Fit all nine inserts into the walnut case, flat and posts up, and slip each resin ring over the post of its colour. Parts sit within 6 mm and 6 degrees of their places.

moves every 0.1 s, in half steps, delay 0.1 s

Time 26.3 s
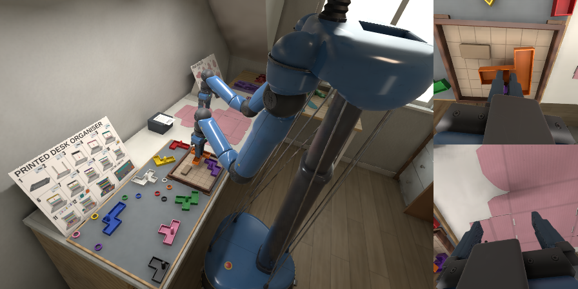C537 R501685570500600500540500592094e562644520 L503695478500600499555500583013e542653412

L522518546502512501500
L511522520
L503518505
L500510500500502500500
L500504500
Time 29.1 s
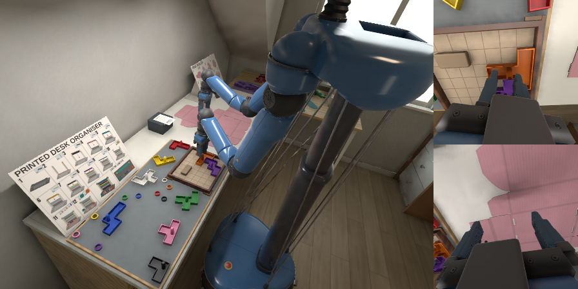C537 R502685570500600500540500592094e562644520 L501699482500600500560500580036e541653414

L418496446500498500500
L413500443500496500500
L413500443
L414498445
L414498445498498501500
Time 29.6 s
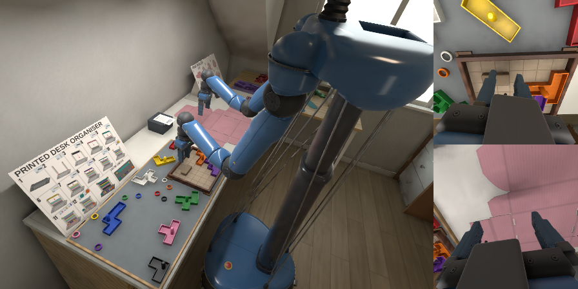C537 R501685570500600500540500592094e562644520 L477699466501600501558499581036e534652412

L413500443
L413500443500498500500
L413500443500496500500
L414500445
L423498450499498502500
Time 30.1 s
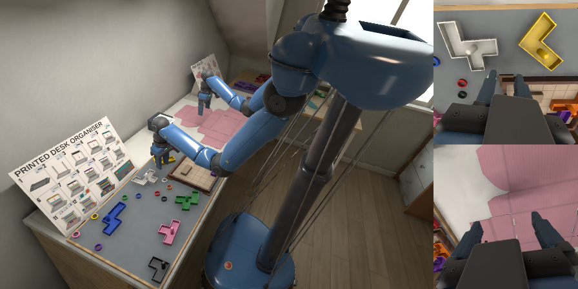C537 R501685570500600500540500592094e562644520 L453699451501600500556499583036e522648411

L433498457
L453500469499498502500
L470502481
L484502489
L493502496
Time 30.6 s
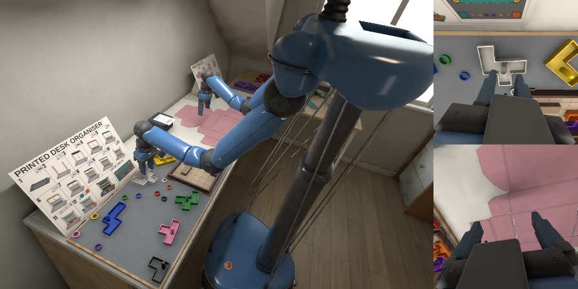C537 R501685570500600500540500592094e562644520 L441699443500600500555500584036e514645411

hold
hold
hold
L502510499
L501522498
L501530498
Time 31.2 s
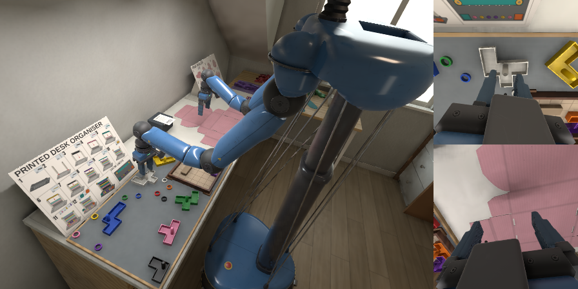C537 R501685570500600500540500592094e562644520 L441701443500600500555500584036e514645411

L500532500500500500464
L500524500
L500512500
L500506500
hold
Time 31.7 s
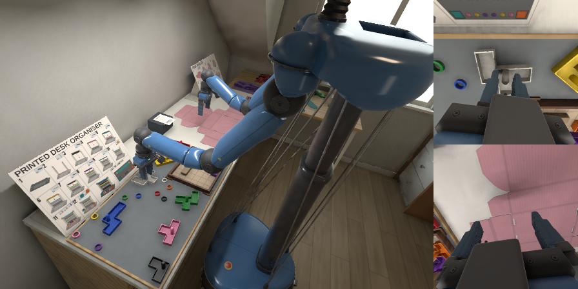C537 R501685570500600500540500592094e562644520 L441707443500600500555500584014e514645411

hold
hold
hold
L500488500
L502472501
L510448503
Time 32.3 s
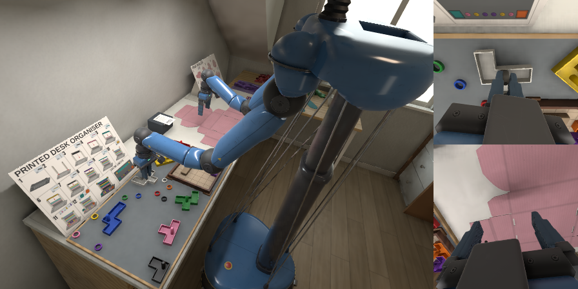C537 R501685570500600500540500592094e562644520 L441706443500600500555500584013e514645410

L523434507
L555448518
L585474530500502500500
L599492534500504500500
L602498535
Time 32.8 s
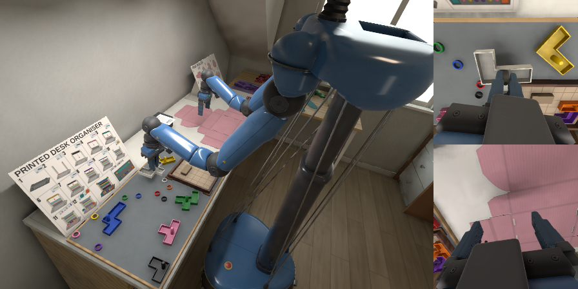C537 R501685570500600500540500592094e562644520 L455694448499600500556501583013e526650409

L602500537501502498500
L600502536501502498500
L600502534501504498500
L600500534
L600500536501502498500
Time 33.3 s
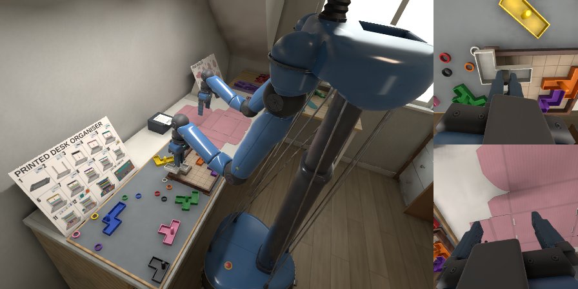C537 R501685570500600500540500592094e562644520 L483694457500600500558500581013e542655405

L600502536501502498500
L589506531
L572512526500502500500
L544520515
L519524506
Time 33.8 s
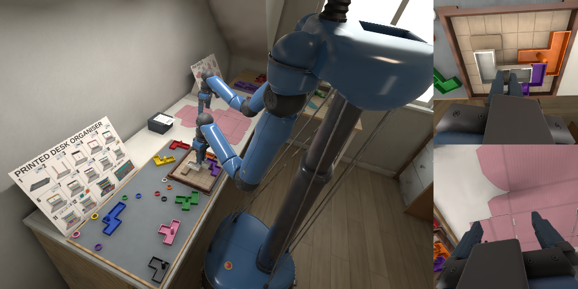C537 R502685570500600500540500592094e562644520 L506696465499600500559501580013e549656400

L505518504
L501510502
hold
hold
hold
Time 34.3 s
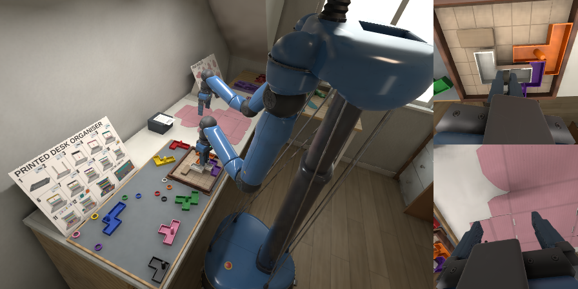C537 R501685570500600500540500592094e562644520 L507699466500600500559500580013e549656400

L499506498
L499512498501502498500
L500516500
L500518500500500500500
L500520500
L502520501500500500512
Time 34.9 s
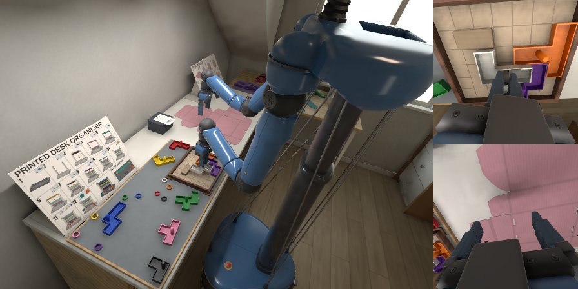C537 R501685570500600500540500592094e562644520 L507703466500600500560500580013e550656399

L502514501
L500506500
hold
hold
L500500500
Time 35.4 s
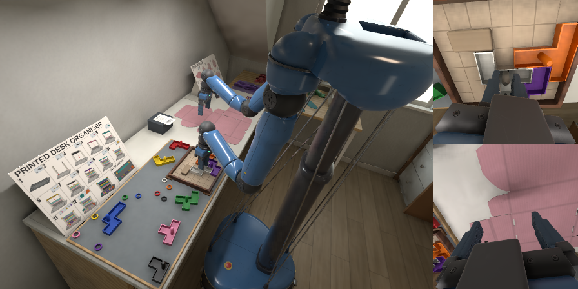C537 R501685570500600500540500592094e562644520 L507706466501600500560500580025e550656399

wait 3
L501478498
L500458494500502500511
L493462473500518500500
L484480447500536500500
L477492422500550500500
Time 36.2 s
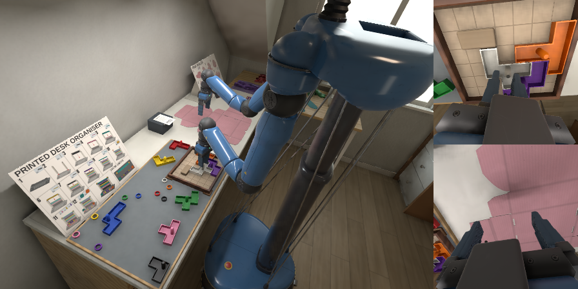C537 R501685570500600500540500592094e562644520 L506699462500600500567500574035e551656396

L474496407500558500500
L471500402499562502500
L471500402499564502500
L471500400499564502500
L471500402499564502500
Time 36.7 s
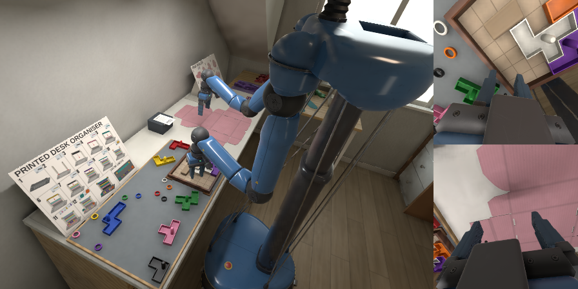C537 R501685570500600500540500592094e562644520 L498699436500600501596499526036e561656388

L474500411498558501500
L477500424498548501500
L483502445498536501500
L490502464498524499500
L493504481498512499500
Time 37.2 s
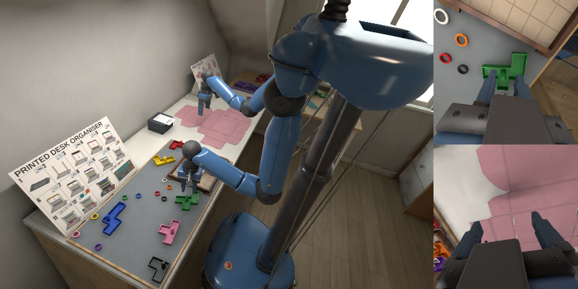C537 R501685570500600500540500592094e562644520 L492699416500600500598500482036e566655389

L496504493499506502500
L499502498
hold
hold
L500510500
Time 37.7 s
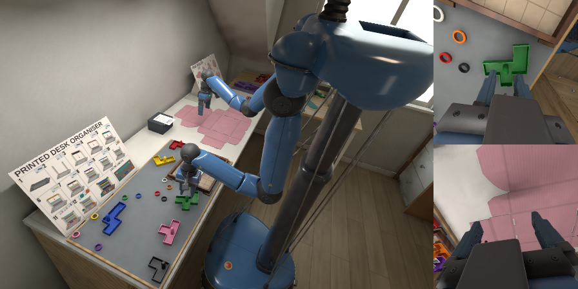C537 R501685570500600500540500592094e562644520 L492700414500600500597500477036e566655389

L500522500
L500530500
L500532500500500500464
L500524500
L500514500
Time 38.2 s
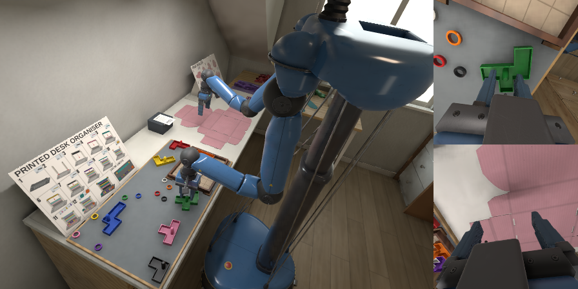C537 R501685570500600500540500592094e562644520 L492706414500600500597500477036e567655388

hold
hold
L500500500
hold
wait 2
L500488500
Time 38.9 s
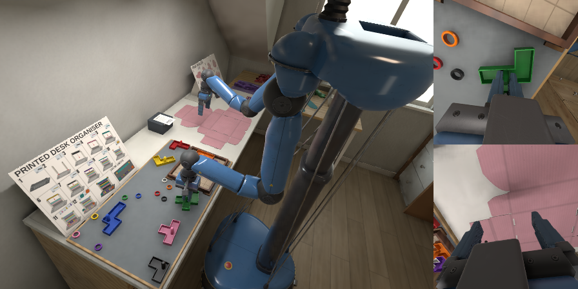C537 R501685570500600500540500592094e562644520 L492708414500600500597500477013e567655388

L499472502
L500448508500498500500
L501434517500492500500
L502450530501470498500
L499476539501446498500
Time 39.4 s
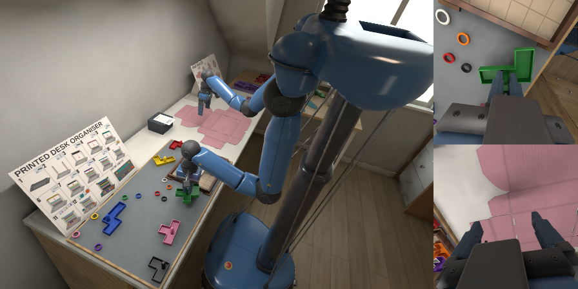C537 R501685570500600500540500592094e562644520 L492695418500600500599500488013e564655389

L497492545500436500500
L501498546500434500500
L501500546501434498500
L501500546501434498500
L498498548502432501500
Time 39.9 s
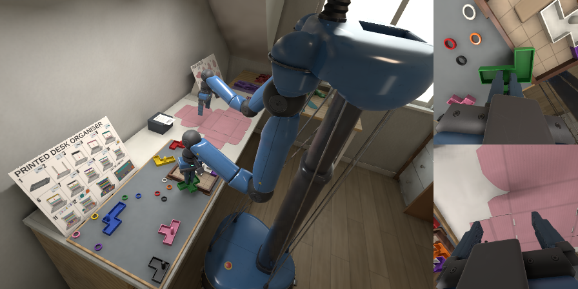C537 R501685570500600500540500592094e562644520 L492694431500600499588500548013e557656391

L500500548502432501500
L501500546500434500500
L501500546500434500500
L499498546502434501500
L499498546500434500500
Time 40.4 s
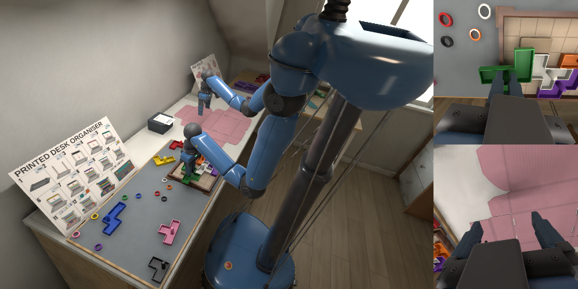C537 R501685570500600500540500592094e562644520 L492694444500600500542500591013e551656395

L498498548500434500500
L501500546502434501500
L501500546502434501500
L501498546500434500500
L501498546501434498500
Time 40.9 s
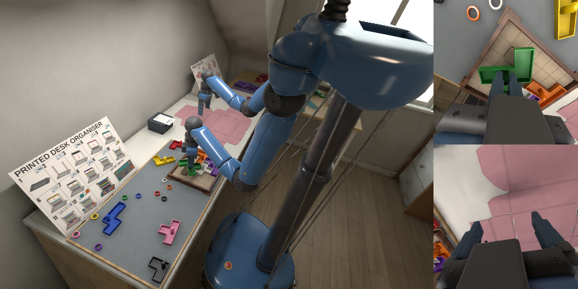C537 R501685570500600500540500592094e562644520 L491694457500600499481501598013e545655401

L499500546502434501500
L499500546500434500500
L501500546500436500500
L500504542502440501500
L501512532502450501500
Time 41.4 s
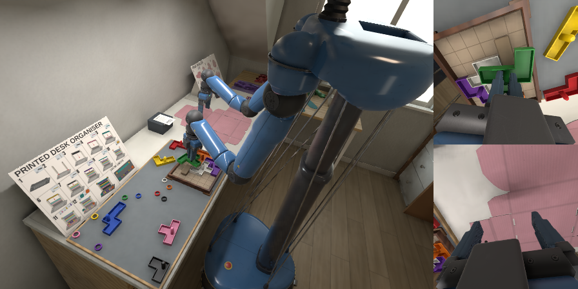C537 R501685570500600500540500592094e562644520 L491695469500600500428500569013e541654409

L500518521500470500500
L499520510
L499516504
L500510500
hold
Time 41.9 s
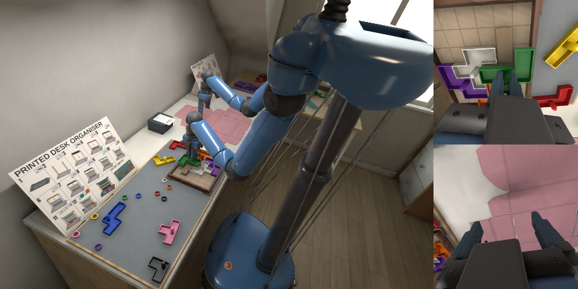C537 R501685570500600500540500592094e562644520 L491699472500600500420500559013e540653410

hold
hold
L502504501
L502512501
L500516500
L500518500
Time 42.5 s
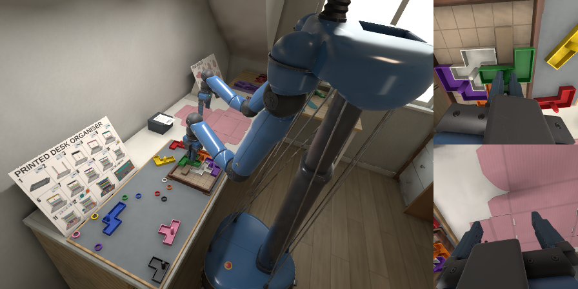C537 R501685570500600500540500592094e562644520 L491702473500600500420500559013e540653410

L500520500
L500520500502500501512
L500514500
L501506498
L500502500
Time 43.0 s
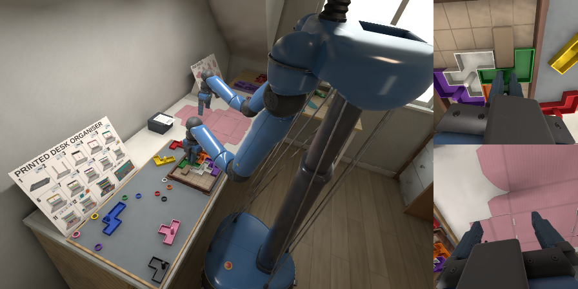C537 R501685570500600500540500592094e562644520 L491706473500600500420500559022e541654410

hold
hold
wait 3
L501478498
L496458499500502500511
L470462502500516500500
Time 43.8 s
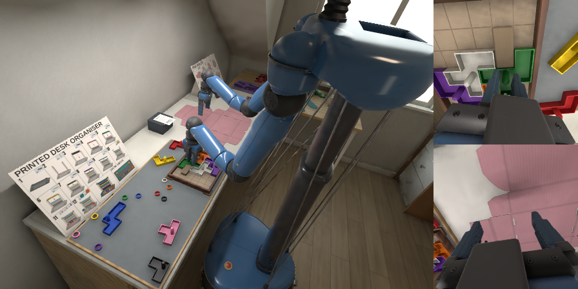C537 R501685570500600500540500592094e562644520 L491703473500600501420499560025e540653410

L441478503498532499500
L415492506498546499500
L400498508500554500500
L400500508500554500500
L411498505500548500500
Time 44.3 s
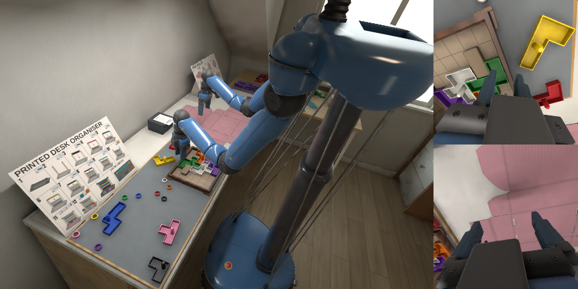C537 R501685570500600500540500592094e562644520 L471699474500600500447500585036e526648419

L434498503500536500500
L460500503501524502500
L479502500501512502500
L492504500499506502500
hold
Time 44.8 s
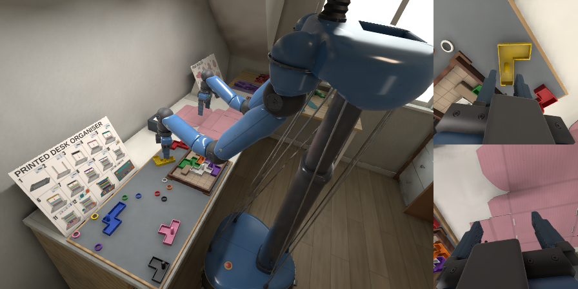C537 R501685570500600500540500592094e562644520 L458700475500600500470500595036e518644423

hold
L500498500
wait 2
L500500500
L500506500
L498516499
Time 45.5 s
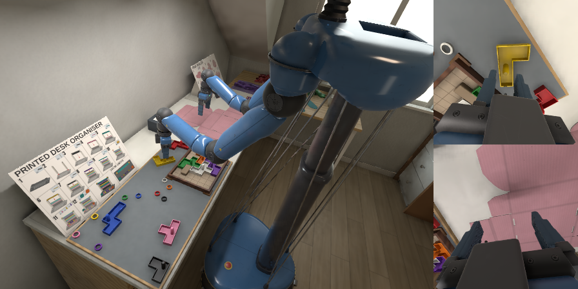C537 R501685570500600500540500592094e562644520 L457700475500600500471500596036e518643423

L498526499
L498530499
L500528500500500500464
L500518500
L500508500
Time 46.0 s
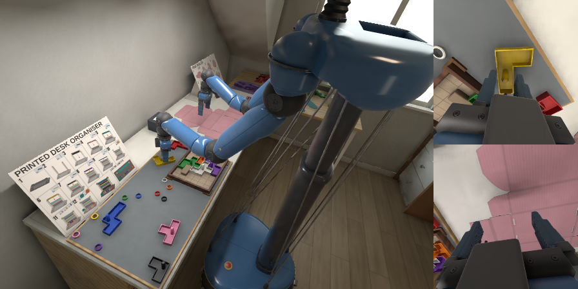C537 R501685570500600500540500592094e562644520 L457707475500600500471500596036e518643423

hold
L502500499
hold
hold
hold
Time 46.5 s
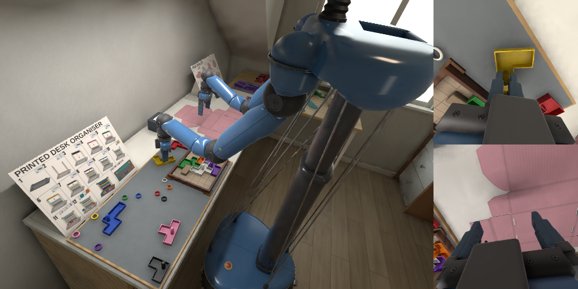C537 R501685570500600500540500592094e562644520 L457707475500600500471500596013e518643423

hold
L500488500
L501472498
L506450493500502500500
L515436486500508500500
L531450467501530498500
